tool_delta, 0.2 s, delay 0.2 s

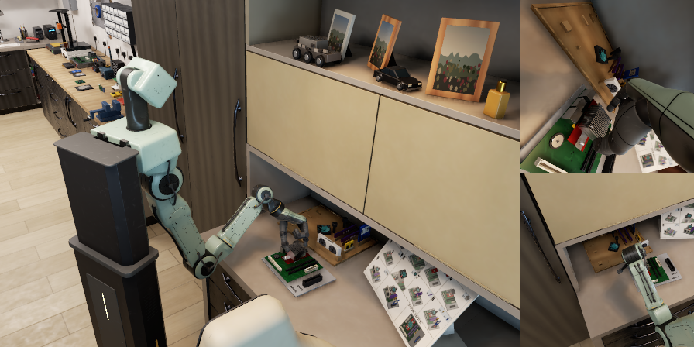R 151 1070 1389, 18 88 -45, 87 8 49, 44, tips 19 13 149, 19 99 150, 8 52 89, -13 48 79. Base. Camera 1148, 0 47 88, 100 -1 0

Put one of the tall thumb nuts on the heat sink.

R495499491501500499501t500500500i500500500m500500500r500500500 B500500500
